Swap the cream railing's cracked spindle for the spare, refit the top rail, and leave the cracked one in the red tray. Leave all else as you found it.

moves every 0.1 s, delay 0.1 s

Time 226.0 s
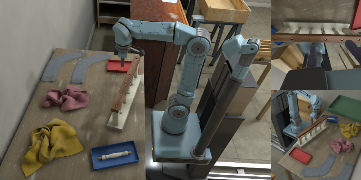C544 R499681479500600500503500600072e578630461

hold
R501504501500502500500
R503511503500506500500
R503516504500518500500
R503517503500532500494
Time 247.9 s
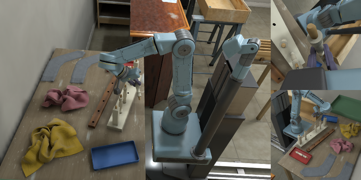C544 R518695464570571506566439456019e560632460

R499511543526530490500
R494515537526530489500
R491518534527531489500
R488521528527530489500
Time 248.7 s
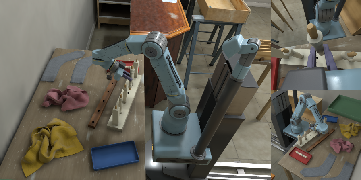C544 R511713490585549481482493402019e529643468

R497517502508509499500
R500509500
hold
hold
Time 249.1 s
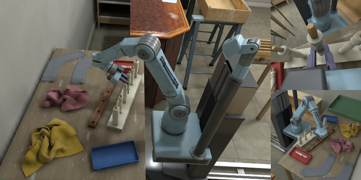C544 R511717490584550478474500403019e526645468

hold
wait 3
R500503500
R500507500
R500510500
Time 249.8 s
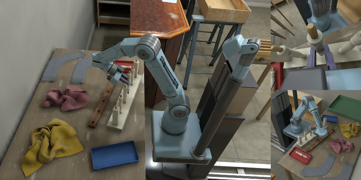C544 R511719490584550478474500403019e525646468

R500511501
R500511500
R500512500
R500513500
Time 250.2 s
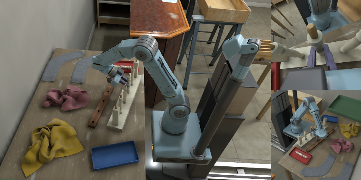C544 R511723490584549478474500403019e523647468

R500512500
R500508500
R500507500
R500503500
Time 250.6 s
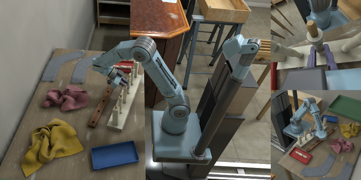C544 R511726491584549477474500403019e521648468

R500498500
hold
hold
hold
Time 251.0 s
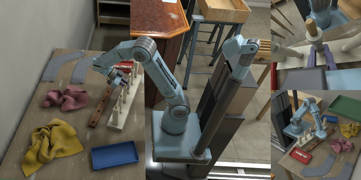C544 R511726490584550478474500403019e522648468

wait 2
R499499501
R499500501499500499515
hold
R500500500500500499500
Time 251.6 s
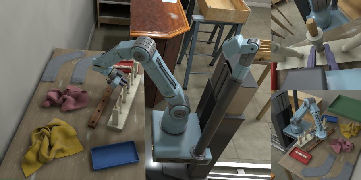C544 R511725491584549477474500403031e521648468

R500501500
hold
hold
hold
R494497503
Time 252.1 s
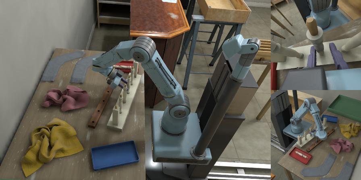C544 R511726491584549478474500403034e521649468

R487493506499499501500
R479490509496492508500
R473488509493483516500
R471491505491476522500
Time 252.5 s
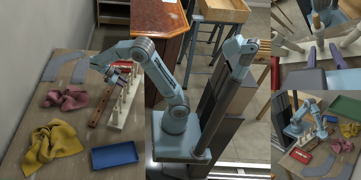C544 R504722494582555482483495402034e522648469

R471495501488471526505
R472498497487469528500
R472500493487469527511
R470503489487468524500
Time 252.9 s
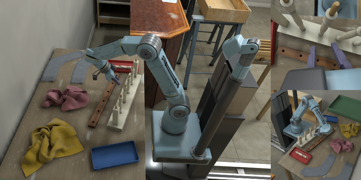C544 R491721494558582501530480407041e531642467

R468506487488466523507
R469513485488465522500
R472518483489465521500
R476524485490467519500
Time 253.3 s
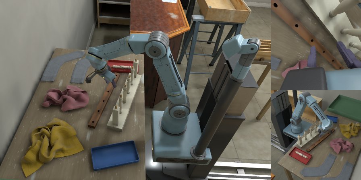C544 R478725488524597506578484439052e537639466

R482527488492471517500
R490525493494481512500
R496518497497490506500
R499510500
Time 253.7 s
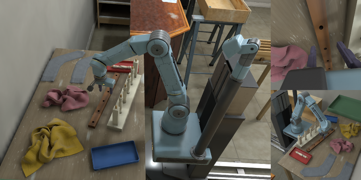C544 R471735484501600501596499472052e537639468

hold
hold
hold
hold
R502507500499500500497
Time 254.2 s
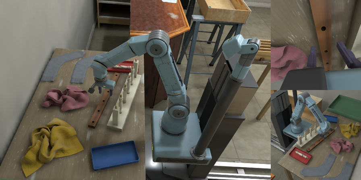C544 R471737484501600501597500474052e537640469

R504515499499500500495e496502505
R504519499500501500500e495503505
R504517499
R503512499
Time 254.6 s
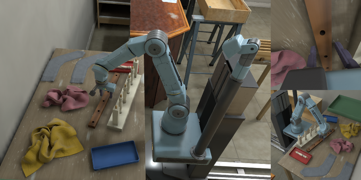C544 R472744484500600500596500473047e534641470

R502505500500500500477
R501502500
R501502500
hold
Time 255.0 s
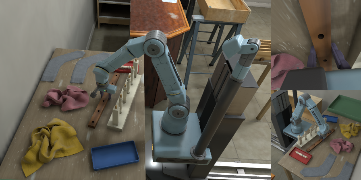C544 R473745484500600500596500473035e534641470

hold
R500495500
R501486500
R501469500
R500455500
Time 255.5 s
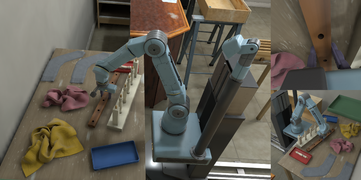C544 R473741484500600500596500473035e538639469

R500443499
R500437500
R502436500
R506438500
